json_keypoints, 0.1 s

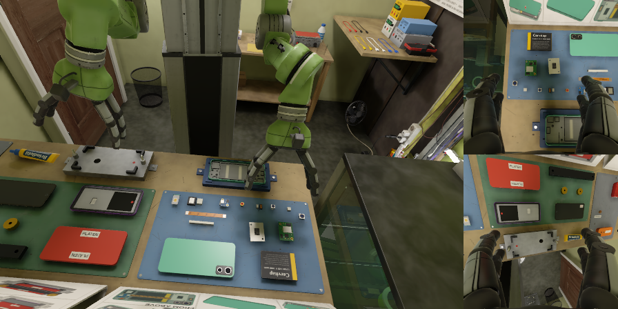R 355 -276 202, 6 -33 -94, -19 -93 31, 126, tips 18 -74 147, 18 74 147, -18 74 147, -18 -74 147. L 471 143 108, 46 -10 -88, -21 -98 0, 126, tips 18 74 147, 18 -74 147, -18 -74 147, -18 74 147. Base. Camera 797 -47 550, -69 15 -71, 14 99 7
{"right": {"points": [348.5, -236.3, 315.2, 368.9, -207.9, 179.1, 341.6, -343.9, 225.1], "thumb": [18.4, -73.9, 146.6], "index": [18.4, 73.8, 146.7], "middle": [-18.4, 73.8, 146.7], "ring": [-18.4, -73.8, 146.7]}, "left": {"points": [415.8, 154.5, 213.8, 456.2, 71.2, 108.1, 486.4, 214.1, 107.9], "thumb": [18.4, 74.0, 146.6], "index": [18.4, -74.0, 146.6], "middle": [-18.4, -74.0, 146.6], "ring": [-18.4, 74.0, 146.6]}, "base": [0.0, 0.0, 0.000]}

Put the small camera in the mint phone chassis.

{"right": {"points": [348.2, -236.3, 315.0, 368.7, -207.8, 179.0, 341.4, -343.8, 224.9], "thumb": [18.4, -73.8, 146.7], "index": [18.4, 73.6, 146.7], "middle": [-18.4, 73.6, 146.7], "ring": [-18.4, -73.6, 146.7]}, "left": {"points": [414.6, 155.1, 197.8, 455.9, 71.5, 92.7, 486.0, 214.4, 92.4], "index": [18.4, -74.1, 146.5], "middle": [-18.4, -74.1, 146.5], "ring": [-18.4, 74.1, 146.5]}, "base": [0.1, -0.1, 0.000]}
